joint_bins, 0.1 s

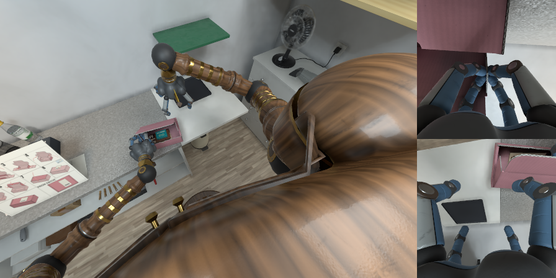R joints 42 59 -74 120 54 -113 24, 644 -151 286, 24 -3 -97, 77 62 17, 146, tips 0 -83 179, 82 0 179, 0 82 179, -83 0 179. L joints 71 44 -132 121 -40 -66 43, 638 109 123, 95 -7 -31, -18 67 -72, 5, tips 0 13 174, 11 -1 173, 0 -12 174, -11 1 174. Torso joints 524. Base. Camera 92 -33 849, 40 -24 -88, -51 -86 0

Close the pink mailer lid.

119 142 118 116 140 142 138 191 128 128 128 128 128 128 128 128 128 128 128 128 128 128 128 128 128 128 128 0 128 128 128 128 128 128 128 128 128 128 128 128 128 128 128 128
